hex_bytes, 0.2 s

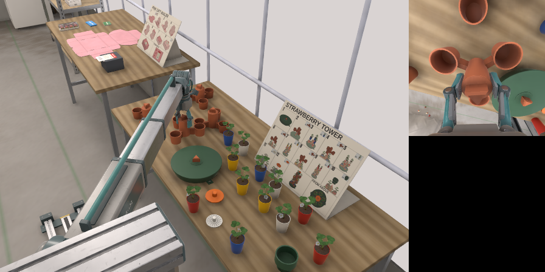R -110 922 1367, 0 100 0, 83 0 -56, 51. Base. Camera 1729, -1 59 81, 100 2 0

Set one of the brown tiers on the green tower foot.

67799E7388028046638D5800800800
